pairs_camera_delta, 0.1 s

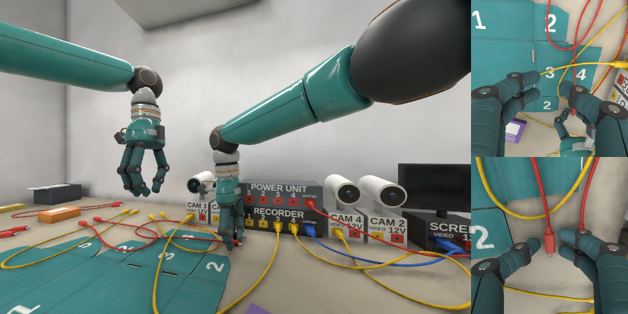R -7 193 374, 8 100 1, 29 -3 96, 20, tips 0 -19 145, 12 18 147, -12 18 146. L -190 66 345, 6 100 -6, 27 4 96, 21, tips 0 20 146, 12 -19 146, -12 -19 147. Base. Head 7 0. Camera 1061, 0 -100 0

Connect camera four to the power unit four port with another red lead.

R: position x=-1 y=+1 z=+0 rotation rx=+0.0 ry=-0.5 rz=+0.0 grip=-10 thumb thumb_x=+0 thumb_y=+5 thumb_z=+0 index index_x=+0 index_y=-5 index_z=+0 middle middle_x=+0 middle_y=-5 middle_z=+0 | L: position x=+0 y=+0 z=+0 grip=+26 thumb thumb_x=+0 thumb_y=+16 thumb_z=+0 index index_x=+0 index_y=-17 index_z=+0 middle middle_x=+0 middle_y=-17 middle_z=+0 | base forward=+0 left=+0 turn_left=+0.0
